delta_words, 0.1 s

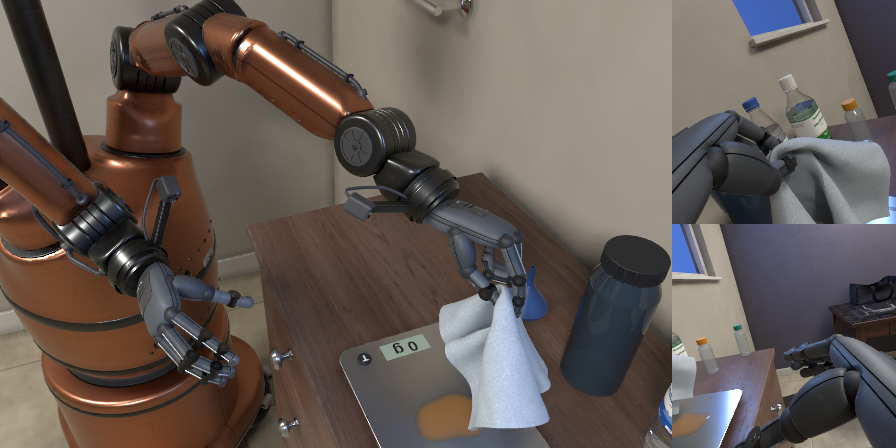R -107 447 408, 90 42 -10, -3 -17 -99, 81, tips 13 -10 103, 18 89 104, 3 90 105, -11 90 102. L 154 418 410, 17 81 -56, -84 41 35, 0, tips 15 -47 99, 13 -57 106, 5 -38 53, -9 -36 47. Camera 1442, -1 61 79, 100 1 0

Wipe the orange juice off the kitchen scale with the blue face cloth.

R right 0 L right 0t504478485i507537479m500500500r500500500
